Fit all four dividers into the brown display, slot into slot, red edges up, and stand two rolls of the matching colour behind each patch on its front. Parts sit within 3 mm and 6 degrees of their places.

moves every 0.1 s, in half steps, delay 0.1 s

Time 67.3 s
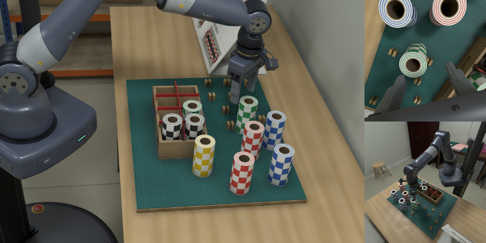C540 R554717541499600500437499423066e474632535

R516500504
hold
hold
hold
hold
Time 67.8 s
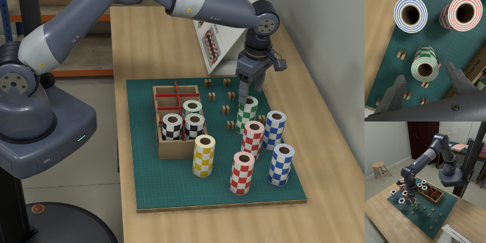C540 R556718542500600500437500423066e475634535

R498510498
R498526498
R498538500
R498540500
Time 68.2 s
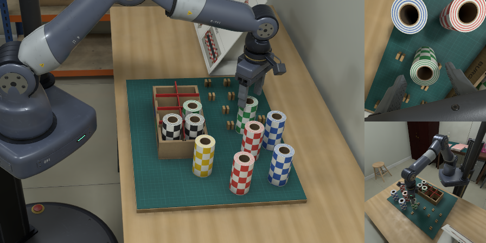C540 R556723542500600500437500423066e477636535

R498532500
R498516500
R498506500
hold
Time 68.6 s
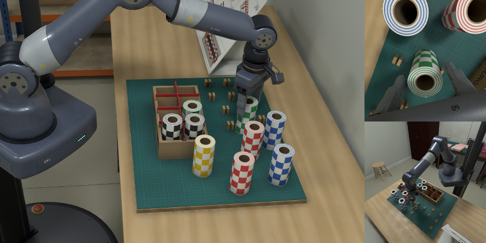C540 R556728542500600500437500423066e478637535

R498498500500502500480
hold
R498498498500500500500
hold
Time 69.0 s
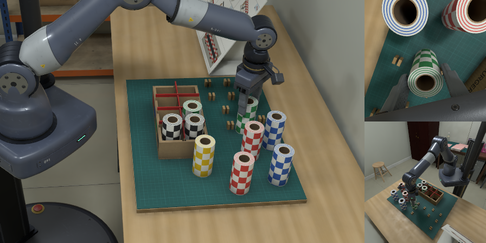C540 R556728542500600500436500423049e478637535

hold
hold
R496480500
R496458500
R496432500
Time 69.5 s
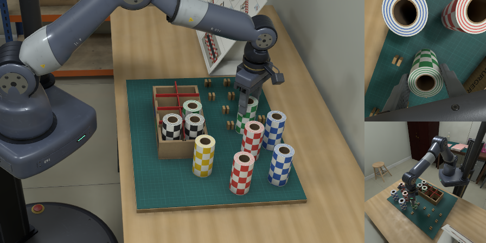C540 R556725542500600500436500423049e477636535

R492418498
R466416494
R434424488
R408432482
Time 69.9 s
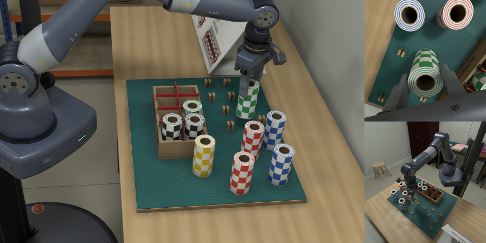C540 R551709541500600500436500423049e467626534

R394440480
R384444480
R384446480
R388454478
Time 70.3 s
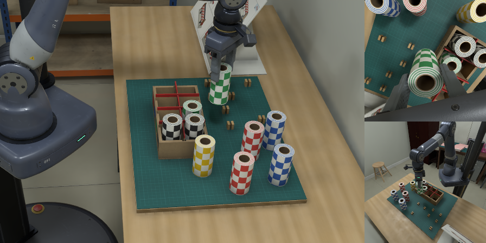C540 R528696537501600500436500423049e444612532

R392464480
R406486482
R424508486
R456538490
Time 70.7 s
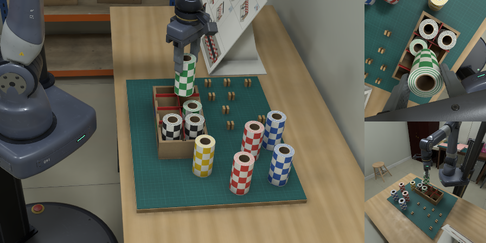C540 R507691533500600500436500423049e426606530

R478558494
R492560498
R498548500
R500526500
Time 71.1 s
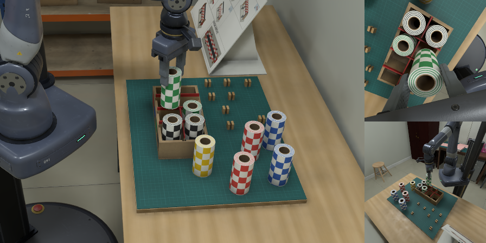C540 R503701533500600500436500423049e427606530

R498506498
hold
hold
R498504498
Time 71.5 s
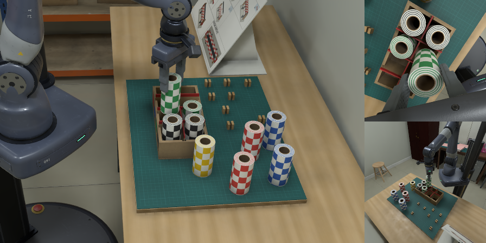C540 R503705533500600500436500423049e429607530

R498512498
R498522498
R498532500
R498550500
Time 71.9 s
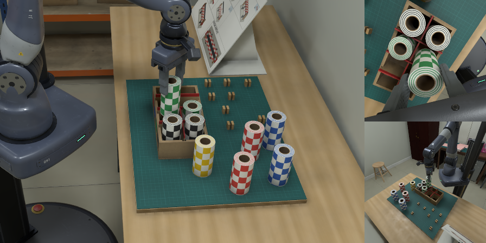C540 R503709532500600500436500423049e431607530

R498564498
R498566498
R498556498
R498540498
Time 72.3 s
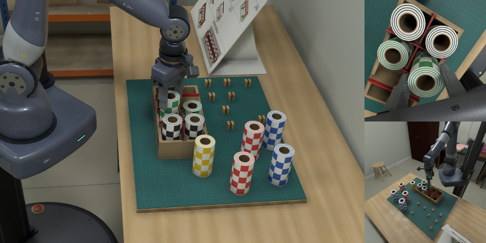C540 R503721532500600500436500423049e437609530

R498526498
hold
R498502500
hold
